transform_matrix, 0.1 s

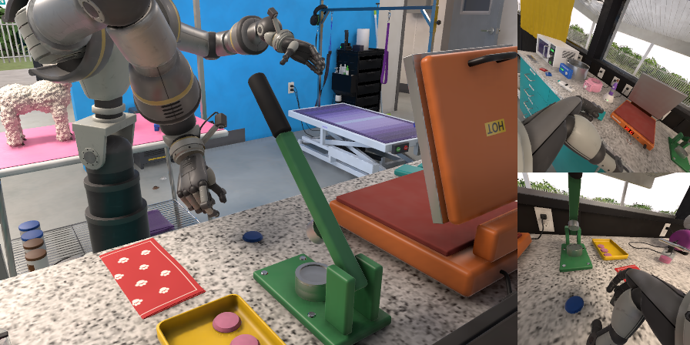R 428 -275 51, 52 6 -86, 10 -99 0, 31, tips 13 10 91, 13 69 91, 5 37 62, -8 34 56, -17 33 50. L 511 186 259, 10 -88 -46, -98 -15 9, 81, tips 13 10 103, 18 -89 104, 3 -90 105, -11 -90 102, -24 -88 86. Camera 657 -944 390, -22 91 -36, 97 22 -2
right matrix: 0.851 0.102 0.515 0.428 0.084 -0.995 0.057 -0.275 0.518 -0.005 -0.855 0.051; gripper: 0.031; thumb: 0.013 0.010 0.091; index: 0.013 0.069 0.091; middle: 0.005 0.037 0.062; ring: -0.008 0.034 0.056; little: -0.017 0.033 0.050
left matrix: 0.148 -0.984 0.098 0.511 -0.441 -0.155 -0.884 0.186 0.885 0.087 -0.457 0.259; gripper: 0.081; thumb: 0.013 0.010 0.103; index: 0.018 -0.089 0.104; middle: 0.003 -0.090 0.105; ring: -0.011 -0.090 0.102; little: -0.024 -0.088 0.086

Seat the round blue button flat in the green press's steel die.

right matrix: 0.842 0.053 0.537 0.429 0.032 -0.998 0.048 -0.289 0.539 -0.024 -0.842 0.054; thumb: 0.013 0.009 0.091
left matrix: 0.147 -0.984 0.098 0.510 -0.442 -0.154 -0.884 0.186 0.885 0.087 -0.457 0.259
